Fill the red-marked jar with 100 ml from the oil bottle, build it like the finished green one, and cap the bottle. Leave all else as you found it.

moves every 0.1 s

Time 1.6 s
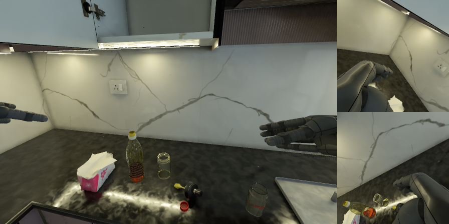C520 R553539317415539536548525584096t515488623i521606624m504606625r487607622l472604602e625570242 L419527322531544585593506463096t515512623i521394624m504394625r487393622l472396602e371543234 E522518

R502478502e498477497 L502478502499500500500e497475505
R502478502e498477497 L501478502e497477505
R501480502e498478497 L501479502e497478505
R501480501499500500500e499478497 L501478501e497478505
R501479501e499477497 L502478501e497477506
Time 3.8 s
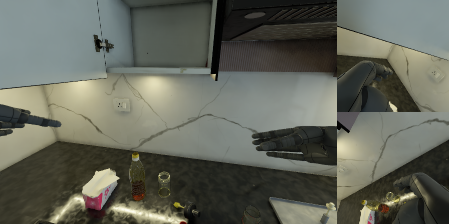C518 R552541321410531531541534585096t515488623i521606624m504606625r487607622l472604602e626573244 L422530328531544584593506463096t515512623i521394624m504394625r487393622l472396602e370545245 E522518

R487492493494494517500e500504499
R486490491492493520500e499504500
R486487490491493522500e499506500
R486483489490492525500e499506500
R487479489488491527500e500506499
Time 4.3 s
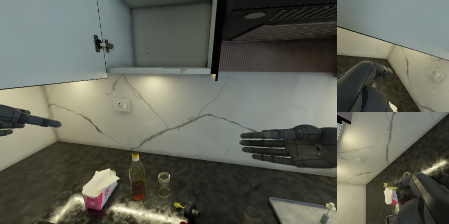C518 R544535316402502518516555582096t515488623i521606624m504606625r487607622l472604602e626575244 L422530328531544584593506463096t515512623i521394624m504394625r487393622l472396602e370545245 E522518

R490477489486491530500e498507501
R493473489484490532500e498507501
R497470489482490534500e499509499
R502467491480489536500e499509499
R508466494478489537500e498509500
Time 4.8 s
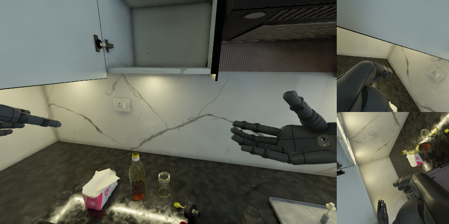C518 R541520310412453509468571563096t515488623i521606624m504606625r487607622l472604602e625578244 L422530328531544584593506463096t515512623i521394624m504394625r487393622l472396602e370545245 E522518

R515465497475488540500e497511501
R521465501474487541500e498512499
R528467506472486542500e498511499
R534471511470486543500e498512498
R540476516467485544500e497512499
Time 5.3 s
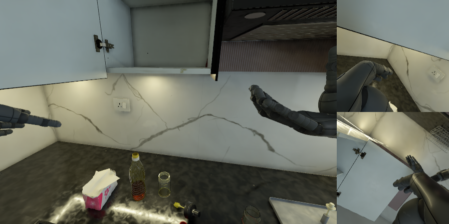C518 R553502312457414526415549521096t515488623i521606624m504606625r487607622l472604602e624583243 L422530328531544584593506463096t515512623i521394624m504394625r487393622l472396602e370545245 E522518

R544483522466484545500e497513499
R547491527465482545500e497512499
R548500531464481546500e496513499
R548509534463480546500e496513498
R545519536463480546500e496513498
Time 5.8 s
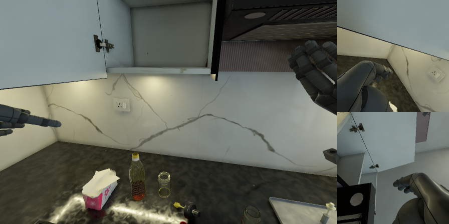C518 R577500327506431572405475483096t515488623i521606624m504606625r487607622l472604602e623589243 L422530328531544584593506463096t515512623i521394624m504394625r487393622l472396602e370545245 E522518

R540529536463479546500e496513498
R534536535463479546500
R529542532463479545500
R524546527463480544500e498510495
R521547521464481542500e500508493
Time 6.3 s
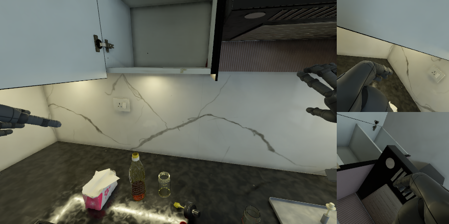C518 R593520344504495600458409497096t515488623i521606624m504606625r487607622l472604602e622594240 L422530328531544584593506463096t515512623i521394624m504394625r487393622l472396602e370545245 E522518

R518546514466482538500e502506490
R518545507467484535500e504502488
R520548500466487531500e505502485
R526558495466491523500e504506482
R534573488466493512500e502512479
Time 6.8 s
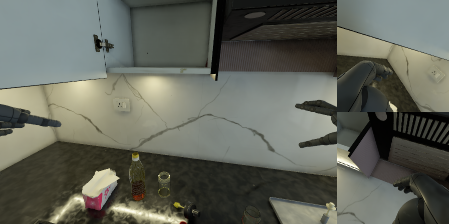C518 R601546346470543585506412546096t515488623i521606624m504606625r487607622l472604602e623596234 L422530328531544584593506463096t515512623i521394624m504394625r487393622l472396602e370545245 E522518

R538584480469494500500e499517476
R536585472474492491500e497519476
R531578467479489488500e495518477
R526571462483486488500e495517478
R521562458487484489500e495515478
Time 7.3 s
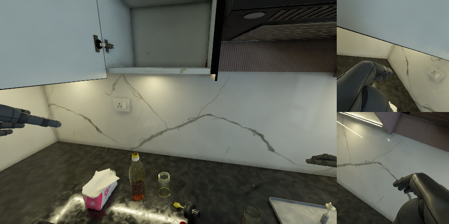C518 R617586331466576556490438578096t515488623i521606624m504606625r487607622l472604602e621605223 L422530328531544584593506463096t515512623i521394624m504394625r487393622l472396602e369545245 E522518

R516555456491483490500e496513478
R513546455494482492500e496511479
R510540455496482493500e496509481
R509534457499482495500e496507482
R507528459501483496500e496506483
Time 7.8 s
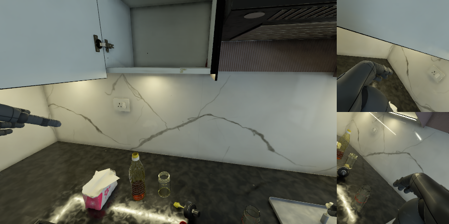C518 R622609309463585538460448575096t515488623i521606624m504606625r487607622l472604602e619611212 L422530328531544584593506463096t515512623i521394624m504394625r487393622l472396602e369545245 E522518

R506523462503484497500e496505485
R504518465503485497500e497504486
R503515468504487498500
R503512472504489498500
R503509476505490499500
